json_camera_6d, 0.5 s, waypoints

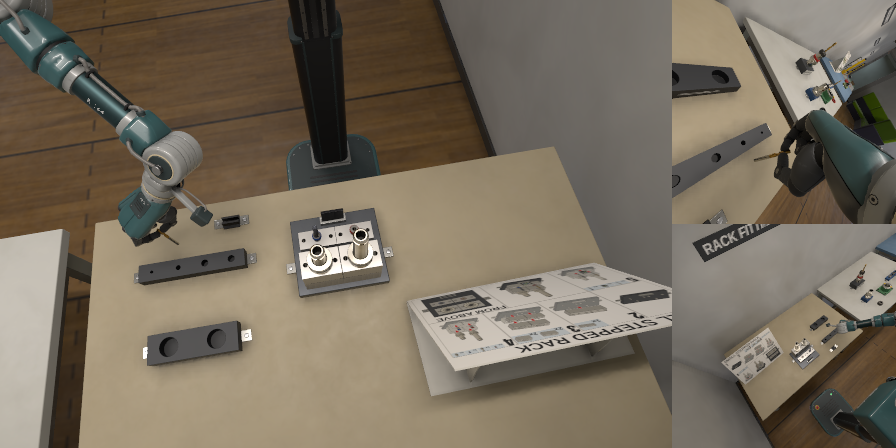R -357 18 803, -11 28 95, -78 57 -25, 0, tips 17 35 106, 19 52 108, 6 44 64, -10 41 58, -22 41 53. Base. Camera 869, -5 -37 -93
{"arm": {"position": [-0.357, 0.018, 0.803], "rotation": [0.618, 0.770, -0.157, -0.779, 0.574, -0.254], "gripper": 0.000, "thumb": [0.017, 0.035, 0.106], "index": [0.019, 0.052, 0.108], "middle": [0.006, 0.044, 0.064], "ring": [-0.010, 0.041, 0.058], "little": [-0.022, 0.041, 0.053]}, "base": [0.000, 0.000, 0.000]}

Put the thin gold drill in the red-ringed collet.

{"arm": {"position": [-0.178, -0.047, 0.787], "rotation": [0.630, 0.735, -0.248, -0.776, 0.606, -0.176], "gripper": 0.000, "thumb": [0.018, 0.038, 0.105], "index": [0.020, 0.048, 0.106], "middle": [0.006, 0.044, 0.065], "ring": [-0.010, 0.041, 0.057], "little": [-0.021, 0.041, 0.053]}, "base": [0.000, 0.000, 0.000]}
